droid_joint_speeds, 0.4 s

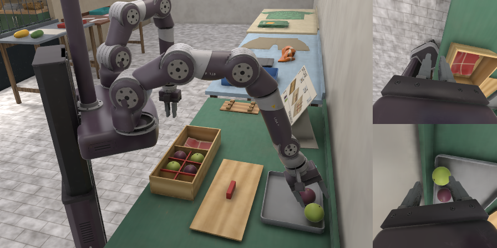R joints 23 62 20 75 -11 -5 -80, 563 -400 106, 43 -17 -89, -82 32 -46, 68. L joints 27 27 46 108 -60 0 -94, 300 309 140, 0 0 -100, 80 -60 0, 22. Torso joints 855. Base. Camera -51 -1064 809, 26 85 -46, 95 -32 -4

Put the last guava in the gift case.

[0.02, 0.08, -0.06, -0.05, -0.08, 0.03, 0.08, 0.28, 0.00, 0.00, 0.00, 0.00, 0.00, 0.00, 0.00, 0.77, 0.000, 0.000, 0.000, 0.000]
